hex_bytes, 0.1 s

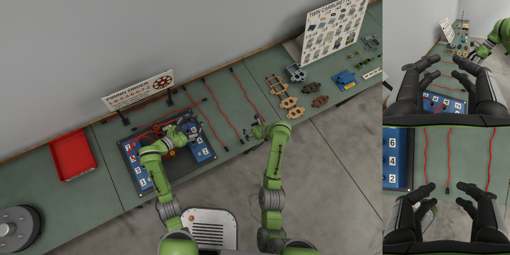R 345 1153 380, -24 92 31, 84 3 54, 40, tips 19 -28 146, 18 28 146, -18 28 147, -18 -28 147. L 49 943 345, 73 26 64, 66 0 -75, 22, tips 18 19 147, 18 -19 147, -18 -19 147, -18 19 147. Base. Camera 1354, 3 95 32, 100 -3 0

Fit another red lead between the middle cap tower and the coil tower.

7F38088DE7EA703808AED800800800800800800800800800800800800800800800800800800D33800800800800800800800800800800800800800800800
